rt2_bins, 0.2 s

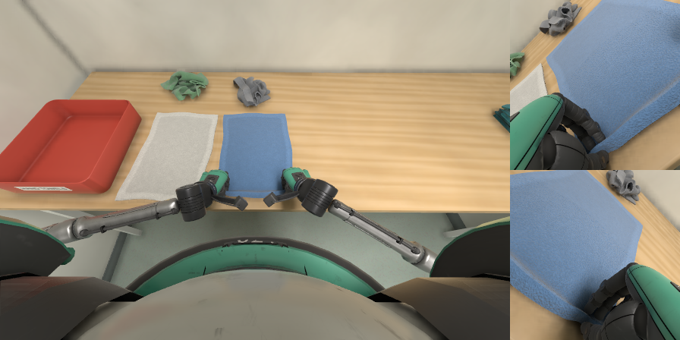R 323 -108 817, 1 0 -100, 99 14 1, 8, tips 15 34 125, 21 57 126, 4 57 125, -12 55 122, -28 56 109. L 314 106 817, 1 0 -100, -99 13 -1, 8, tips 15 -35 125, 21 -59 125, 4 -58 125, -12 -51 122, -28 -55 110. Base. Head 0 57. Camera 92 0 1355, 49 0 -87, 0 -100 0

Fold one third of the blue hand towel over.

0 130 128 128 128 128 128 255 129 131 128 128 125 128 128 126 128 128 125 128 129 125 128 130 128 128 128 128 128 255 128 125 128 128 131 128 128 130 128 128 129 128 128 131 128 128 128 128 128 128
